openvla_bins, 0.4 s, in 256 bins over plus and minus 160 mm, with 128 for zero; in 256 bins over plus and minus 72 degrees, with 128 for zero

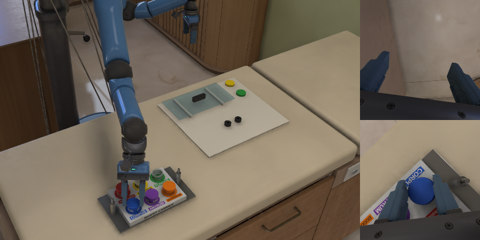R -144 250 1390, -3 99 13, -100 -3 -2, 41. L 48 -419 2263, -4 77 63, -30 -61 73, 94. Base. Camera 1925, 4 -77 -63

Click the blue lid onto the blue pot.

128 119 121 128 128 128 85 128 128 128 128 128 128 255 128 128 128
